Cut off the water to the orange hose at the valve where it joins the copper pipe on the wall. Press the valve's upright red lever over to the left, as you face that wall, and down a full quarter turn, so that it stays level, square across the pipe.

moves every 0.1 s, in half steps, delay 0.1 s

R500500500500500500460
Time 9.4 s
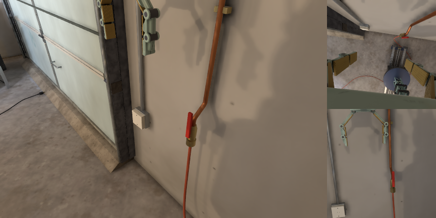C534 R474543391500600500568500427176e460356336

R512510495503500500460
R529524487506502500460
R551540479507502499460
R565552471509502498460
R574558466513504496460
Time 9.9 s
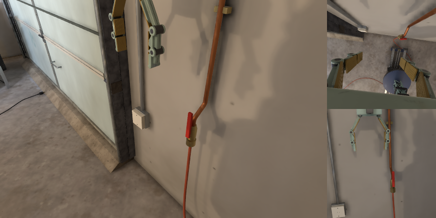C534 R482550388500600504567503426137e465358337

R579560462513504494460
R580560460512502489460
R580562463512502489460
R579562462511502488460
R581562462509500486460
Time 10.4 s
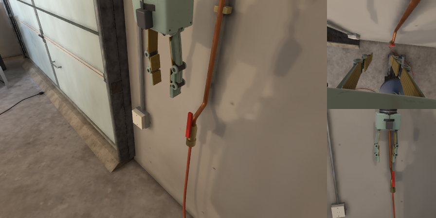C534 R503567378507599515566507425065e483367340

R584564462508500485460
R575568467507500483460
R566564475505500482471
R559558482505500482500
R544548490502498485500
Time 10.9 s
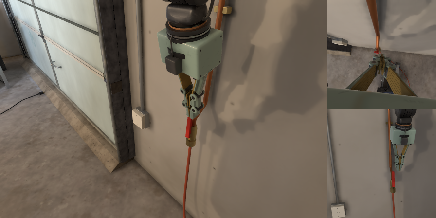C534 R523584370518596522567504426000e502384344

R531536496502498487500
R517520501
R506508500
hold
R499500501
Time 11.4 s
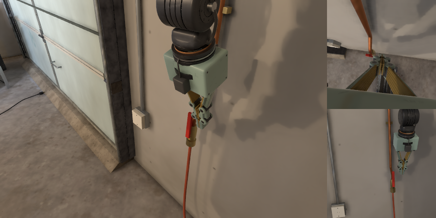C534 R529591369524594523568501427000e509393348

hold
hold
R491500511
R478500523
R467500532499500499500
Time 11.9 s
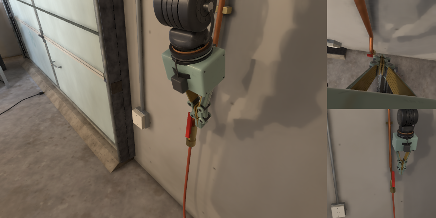C534 R528591370524594523568501427000e507394349

R464500538
R460504542
R458510546
R458522549
R461530546
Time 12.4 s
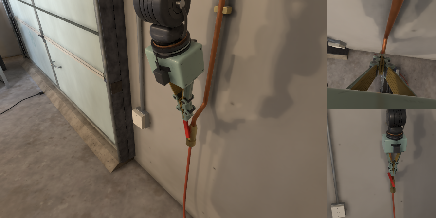C534 R518592380525594522568499426000e495394356

R465542542
R470548535
R479550527
R485550519
R492544512
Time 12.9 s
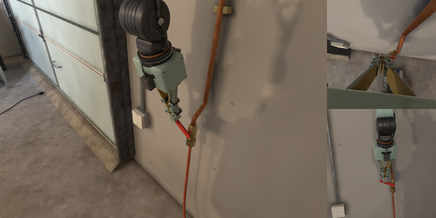C534 R510602389526594523568499426000e486404365

R497538508
R500532503
R501526501
R503524500
R503522500
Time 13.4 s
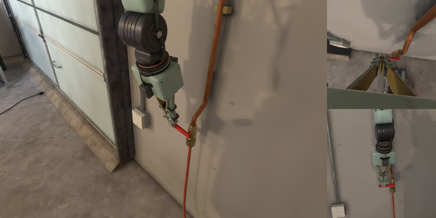C534 R508608391525594523568500427000e486410369

R504520499
R504520499
R504522499
R504526499
R504528499
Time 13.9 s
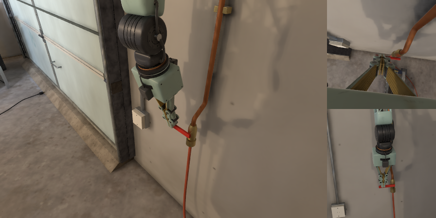C534 R508609391525594524568500427000e486412369

R504530499
hold
hold
R504508499
R502484496499500501540
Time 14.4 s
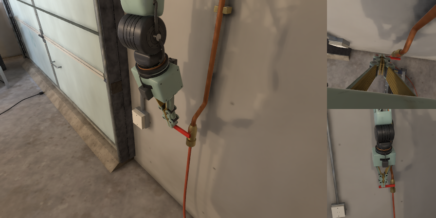C534 R508609391526594523568500427000e486412369

R496458490500500500540
R485438484500500500540
R476434476499500501540
R469434471499500501540
R466440468500500500540
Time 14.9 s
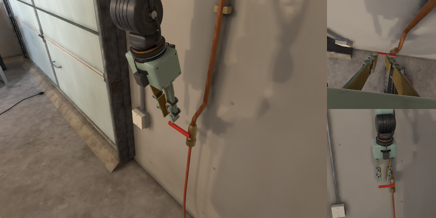C534 R505596387525594524568500427038e483400364

R465446467500500500540
R468456470497500500540
R473464473497502500540
R480476480499502501540
R488486487499500501540
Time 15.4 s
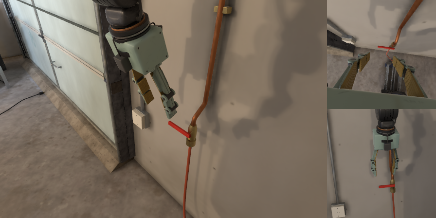C534 R496583379526594524568500426100e475386359

R495494494499500501540
R497498497499500501540
R500500500500500500540
hold
hold
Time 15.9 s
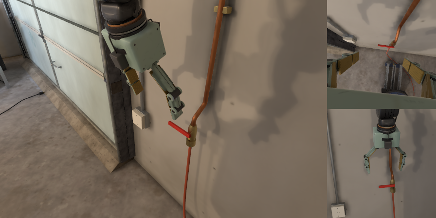C534 R495581378525594524568500427172e474384357

hold
hold
hold
hold
hold
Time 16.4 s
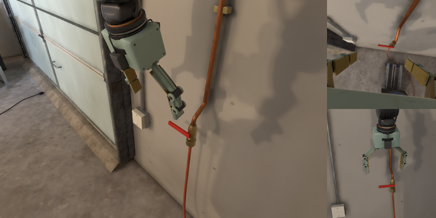C534 R495581378525594524568500427176e473384357

hold
hold
hold
hold
hold
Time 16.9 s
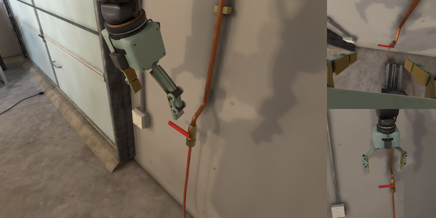C534 R495581378525594524568500427176e473384357

done
